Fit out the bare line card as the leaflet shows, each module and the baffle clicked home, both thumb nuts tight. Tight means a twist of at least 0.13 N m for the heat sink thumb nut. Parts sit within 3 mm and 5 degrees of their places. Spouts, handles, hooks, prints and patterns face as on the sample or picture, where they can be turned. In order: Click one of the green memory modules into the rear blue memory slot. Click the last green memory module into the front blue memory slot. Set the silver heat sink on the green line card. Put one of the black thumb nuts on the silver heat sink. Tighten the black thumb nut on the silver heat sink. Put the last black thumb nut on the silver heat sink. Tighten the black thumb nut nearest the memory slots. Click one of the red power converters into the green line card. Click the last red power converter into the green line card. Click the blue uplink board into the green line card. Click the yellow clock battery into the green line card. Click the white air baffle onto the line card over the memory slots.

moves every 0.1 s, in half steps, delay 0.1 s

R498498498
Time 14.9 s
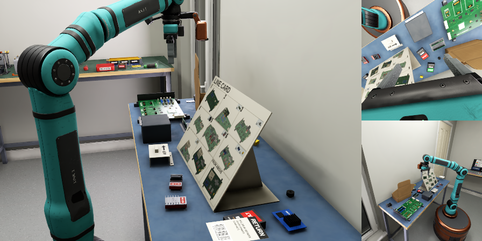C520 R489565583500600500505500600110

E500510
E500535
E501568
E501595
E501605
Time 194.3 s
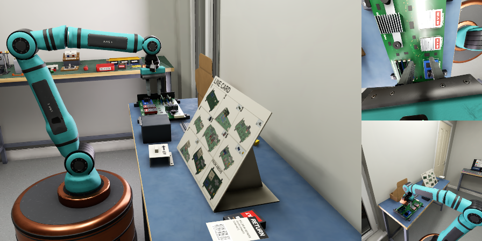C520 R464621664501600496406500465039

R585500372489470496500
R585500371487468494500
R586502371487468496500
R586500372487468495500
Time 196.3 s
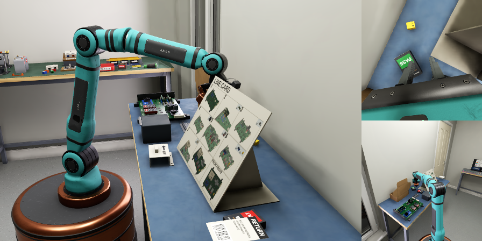C520 R543626574521595476439494421039

R578516451503512495500
R570516453505512496500
R565516453506510495500
R558516457506508495500
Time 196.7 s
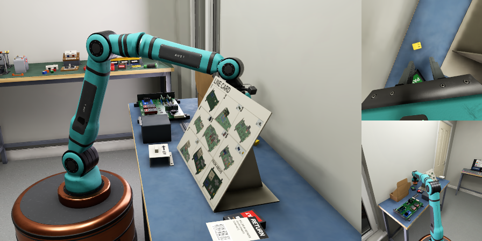C520 R556629566521595477434497425039

R549514464504506496500
R531508477503504497500
hold
hold
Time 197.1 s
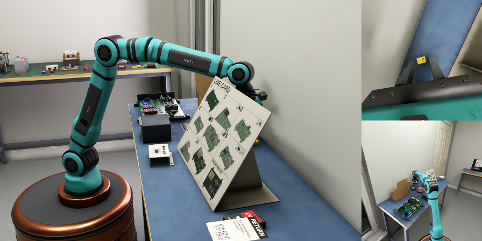C520 R564632560522595479431500428039

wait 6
R498494504
hold
hold
hold
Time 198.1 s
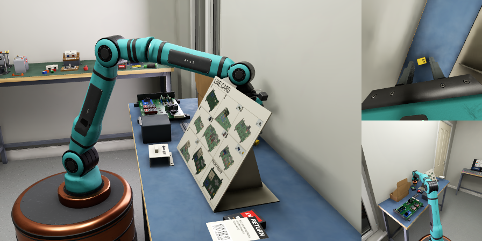C520 R564632560522595479431500428039

hold
R498512504500498500500
R500526506
R501536504
R500536503500498500500
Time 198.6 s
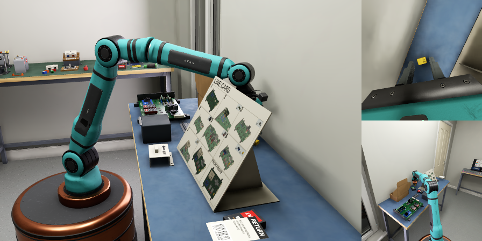C520 R564634561523595479431500427039

R499526501
R497516503
hold
hold
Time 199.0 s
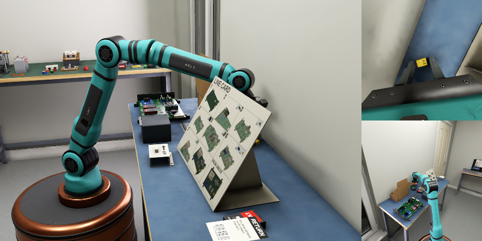C520 R565638561523595479432500427039

hold
R499496501500500500461
hold
hold
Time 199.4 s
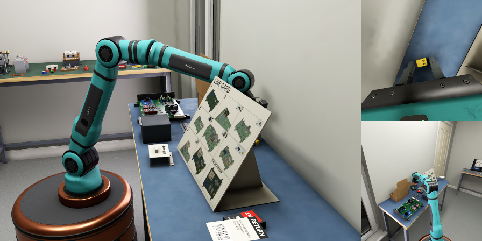C520 R565639561523595479432500427028

hold
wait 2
R493478504497500500500
R484460509494500500500
R461444520489498500500
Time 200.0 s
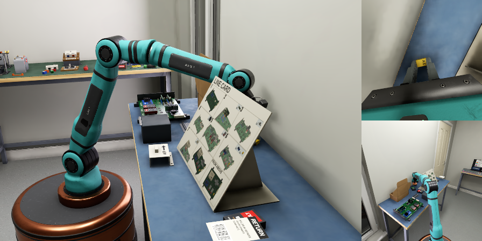C520 R564638561522595479432500427024

R438440530483498502500
R416446539480494502500
R406454546480492502500
R393464551486490499500
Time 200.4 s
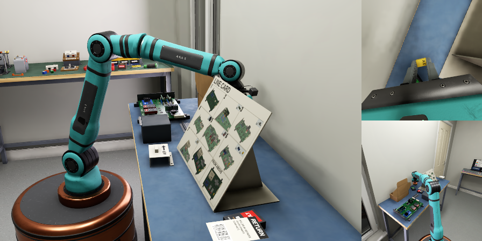C520 R553628566523593470434492425024

R385470557492488499500
R377478566500488500500
R376482570506492500500
R378490578508502501500
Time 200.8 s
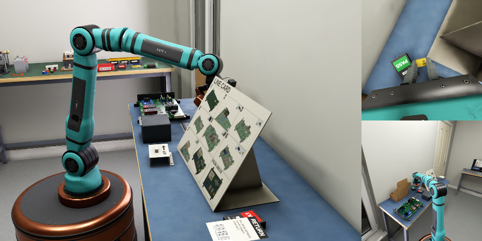C520 R536625574525591468438490422024

R380492584508512501500
R382496590508522501500
R384496592508530501500
R386498594508534501500
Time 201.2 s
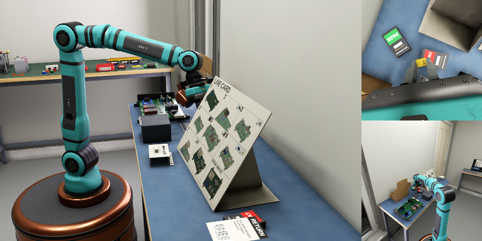C520 R517624588523593471433493426024

R388498595507536502500
R389498596507538501500
R386498595509538502500
R385500593510538500500
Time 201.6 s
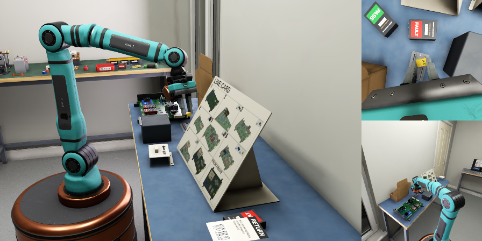C520 R499624603517594470420496441024

R384500590510540500500
R381500586508542498500
R380502582507542499500
R382508577507540499500
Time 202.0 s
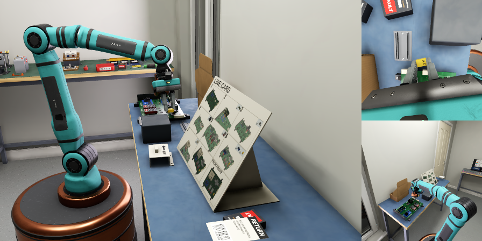C520 R481624617511595471408499460024

R391518568506538500500
R417528550506530500500
R445534532
R474528516504510501500
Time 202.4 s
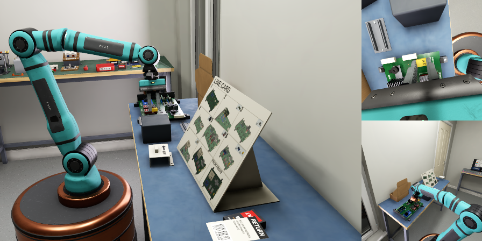C520 R464628627506596472402500478024

hold
hold
R498500500
hold
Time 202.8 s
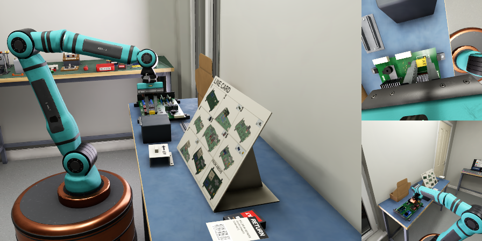C520 R462631629505596474402500481024

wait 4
R498498500
hold
hold
R496502497
R496506497
R496512497
R498514500
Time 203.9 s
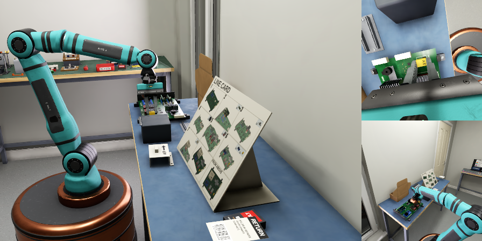C520 R462632628505596474402500481024

R498514500
R498514500
R498514500
R498514500
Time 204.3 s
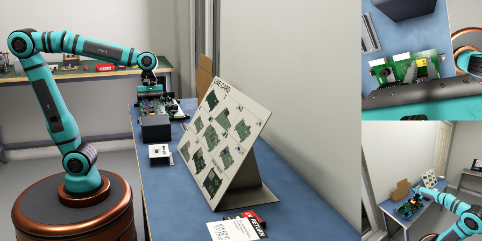C520 R462634628505596473402500481024

R498520498
R498524498
R499528496
R499534496
R499536496502500500500
hold
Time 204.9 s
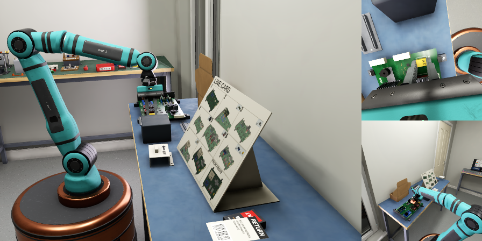C520 R462634628506596472402500481024

R499530496
R498522498
R498516498
R498510498
R498502500
R498496500
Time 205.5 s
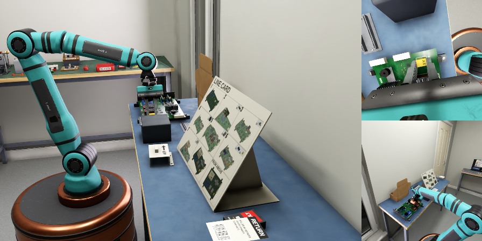C520 R462634628506596472402501481024

hold
hold
hold
R498496500502500502510
hold
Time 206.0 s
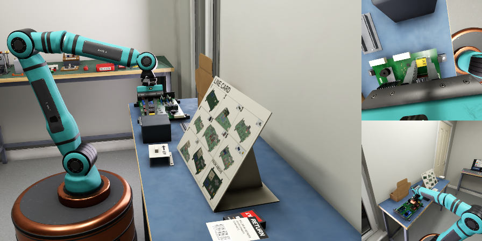C520 R462634628506596472402501481026

hold
hold
R498494500
R498476500
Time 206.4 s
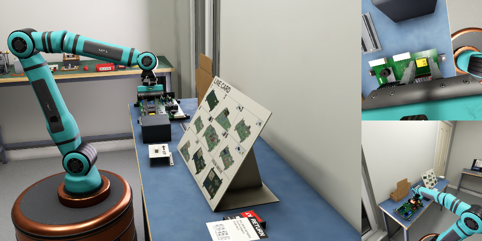C520 R462634628505596473402500481034

R499452496
R501424476502500498500
R504408450504500499500
R508408418506502501500
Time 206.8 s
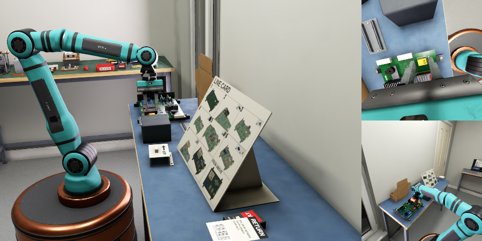C520 R462626627505596474402500481034

R510416394508502502500
R513428378508502501500
R514436368510502502495
R515448362510502502500
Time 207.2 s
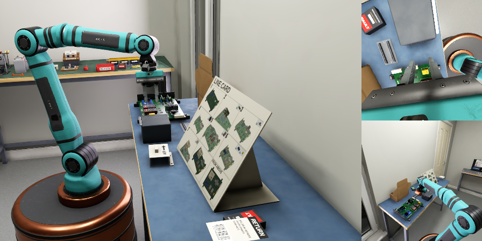C520 R464613610505598479402501482033

R515458360510502502500
R516472357510502502500
R516482354510502502500
R515496354511502504500
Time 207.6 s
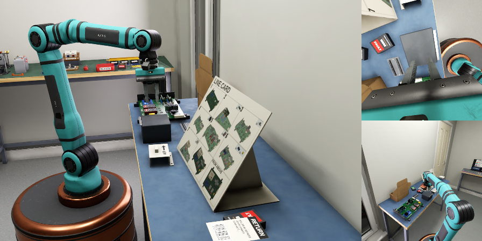C520 R467606588503599485401501483029

R515506354511502504500
R517518355511504504500
R516526357510504502500
R517538361510502502500
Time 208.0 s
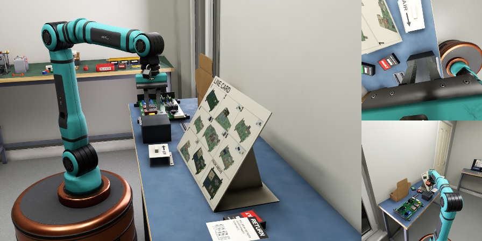C520 R470607564501600492401500484029

R515546365508502501500
R513556373508502501500
R511562386506502501500
R508560416
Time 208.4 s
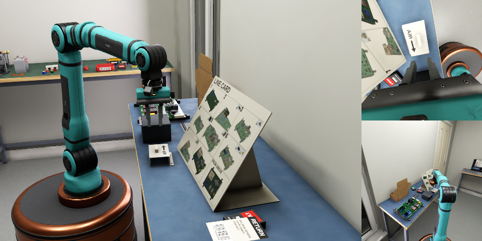C520 R473615542501600498401500485029

R505554448502500500500
R501534476
R499518492
hold
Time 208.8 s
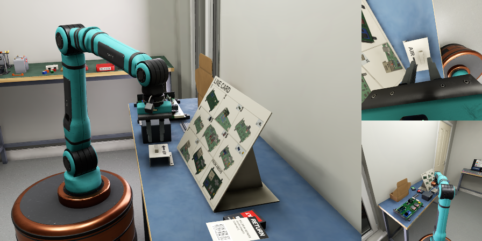C520 R474624533500600500401500486029

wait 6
R499496504
hold
hold
R497512504500502500500
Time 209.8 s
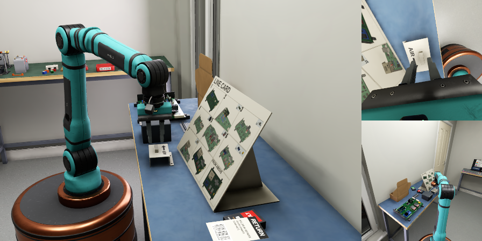C520 R474624533500600500401500486029

R497528504502504500500
R497540504
R499540504500504500500
R498528504
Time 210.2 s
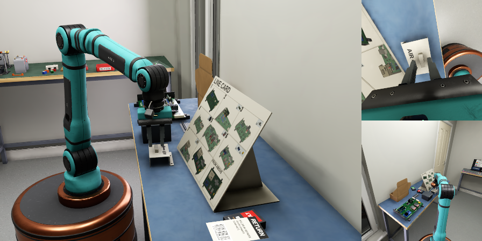C520 R474629533500600500401500487029

R498516504
hold
hold
hold
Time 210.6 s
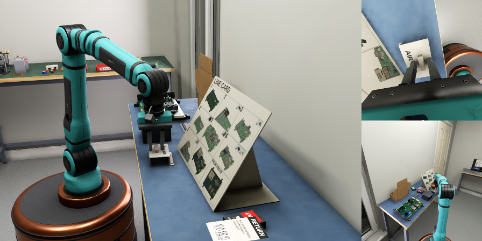C520 R474632534500600500401500488029

R498498502500500500471
hold
hold
hold
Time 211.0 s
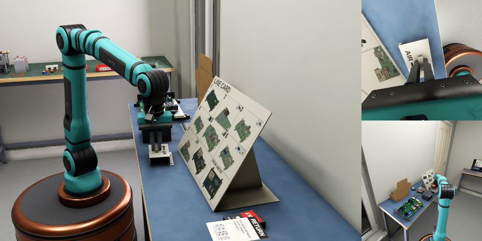C520 R474632534500600500401500488011

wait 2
R496476504500502500500
R491454507500506500500
R474424519500518500500
R456404533500532500500
R439398553500548500500
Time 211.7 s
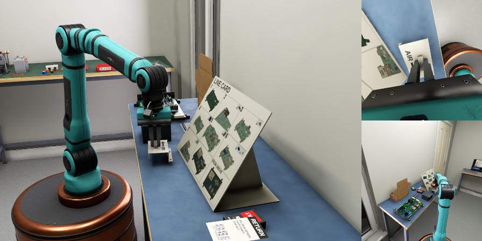C520 R473627534500600500400500491011

R431400569500560500500
R431410586500570500500
R437420600500578500500
R447434614500582500500
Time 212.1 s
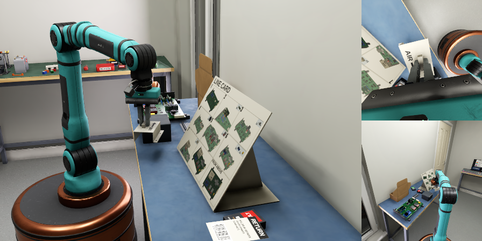C520 R463611544500600500402500522011

R456444625500584500500
R466456634500586500500
R474464638502586499500
R482474642502584499500
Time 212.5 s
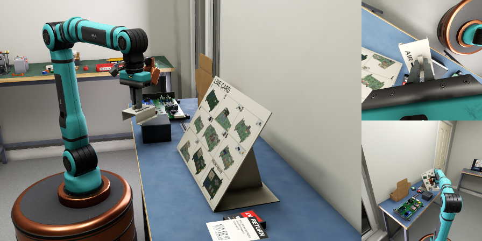C520 R456601563500600499423500563011

R488480643501584499500
R493488645500582500500
R497492644500582500500
R500496644503580499500
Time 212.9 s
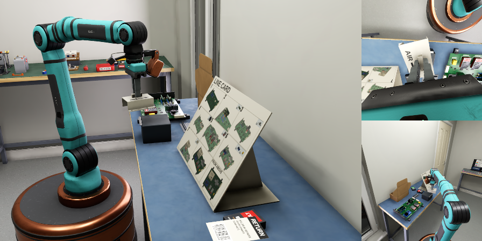C520 R453598586500600499460501592011

R504500644502580499500
R508502644502580498500
R512504643502578500500
R514506644500578500500
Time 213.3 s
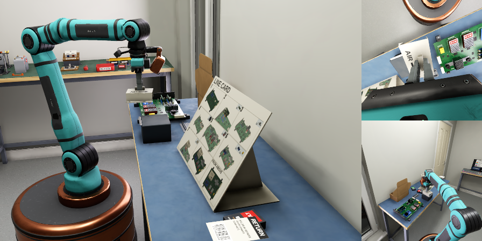C520 R454598609500600499504501600011

R518508643502576500500
R521510641501576498500
R528514639501574497500
R534518637502572499500
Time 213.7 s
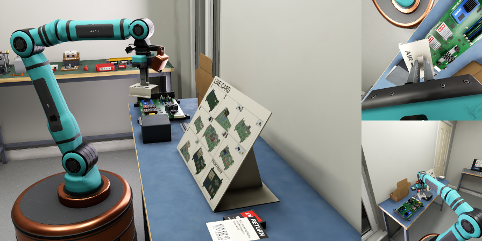C520 R457599632500600499545501589011

R540522639502570499500
R547526634503566500500
R554530632503562500500
R560534627503560500500
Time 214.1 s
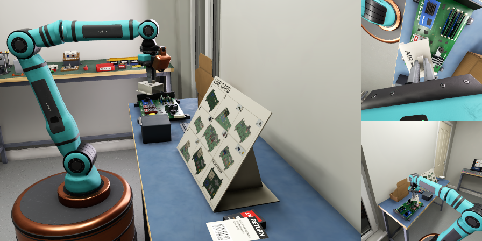C520 R463603654500600499576501565011

R563538625501558498500
R561542617501556498500
R555546606501550498500
R542550581502538501500
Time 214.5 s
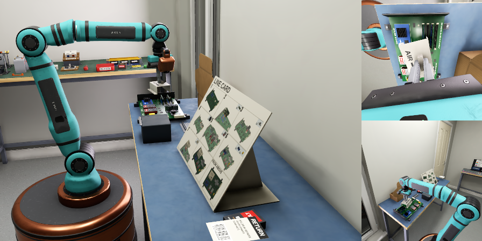C520 R472609674500600499593500536011

R528546552502524501500
R514532526
hold
hold
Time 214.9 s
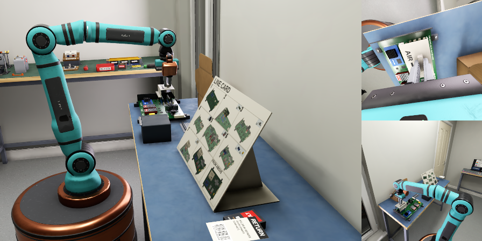C520 R478616684500600500598500520011

hold
R498500500
hold
hold
hold
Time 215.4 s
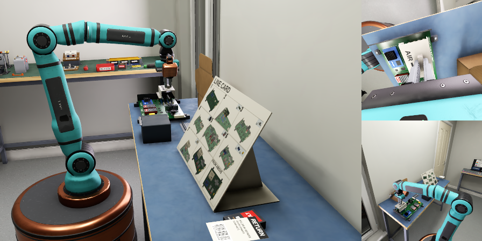C520 R478617685500600500598500519011

hold
hold
R498498498
hold
hold
R498498498
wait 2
R498506500
R498514500
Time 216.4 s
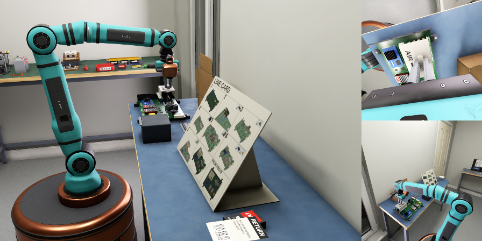C520 R478617684500600500598500519011

R498520500
R498522500
R498522500
R498522500
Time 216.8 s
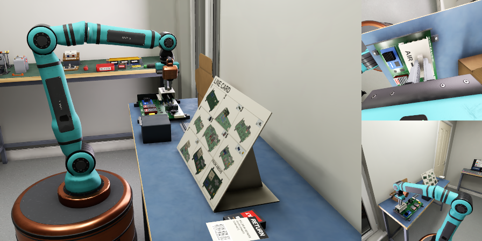C520 R478620684500600500598500519011

R498520500
R498516500
R498514500
R498514500
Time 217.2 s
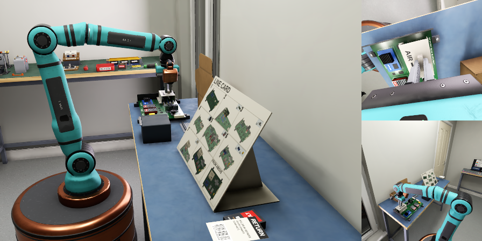C520 R478624684500600500598500519011

R498514500
R498514500
R498514498
R498516498
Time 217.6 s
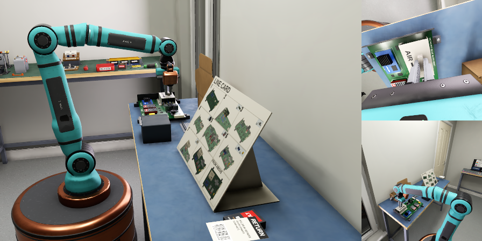C520 R478627684500600500598500519011

R498520500
R498526500
R498532500
R498534500
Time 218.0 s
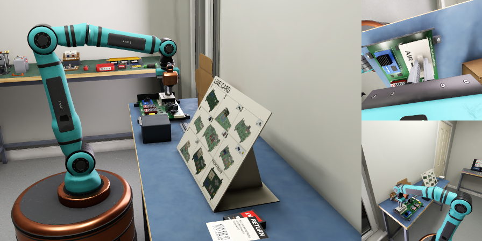C520 R478627684500600500598500519011

R498536500
hold
R498530500
R498524500
R498516500
R498510500
R498502500
R498496500
R498494500
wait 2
R498494500500500500510
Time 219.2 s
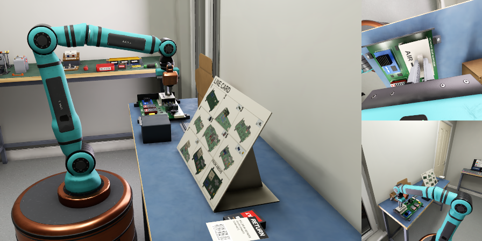C520 R478627684500600500598500519011

hold
hold
hold
R498496500
R498476500
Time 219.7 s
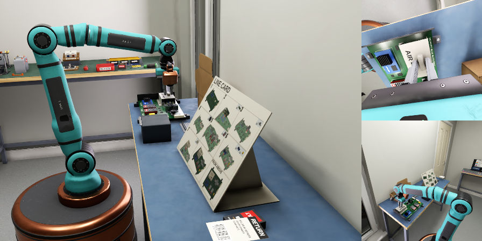C520 R478626684500600500598500519021

R496452499
R490416498
R480390496500500500532
R467376493
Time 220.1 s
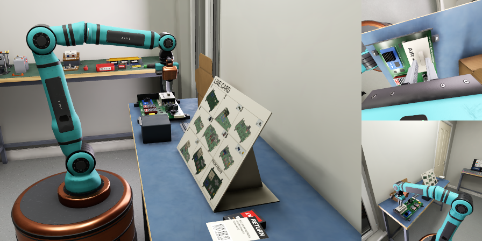C520 R478618684500600500598500519021

R453378491
R449400490
R455428491
R471458494
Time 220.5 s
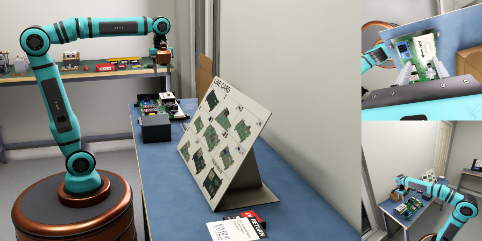C520 R471600683500600500598500519053

hold
hold
hold
hold
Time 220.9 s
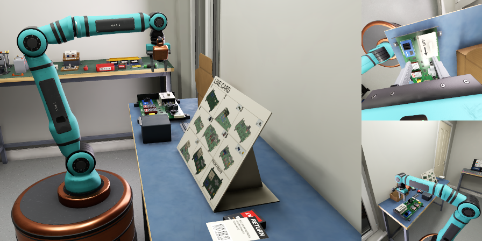C520 R468596683500600500598500519053

hold
hold
hold
hold
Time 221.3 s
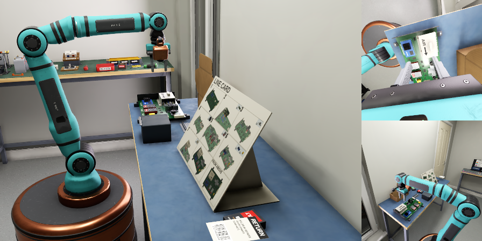C520 R468596683500600500598500519053

hold
hold
hold
hold
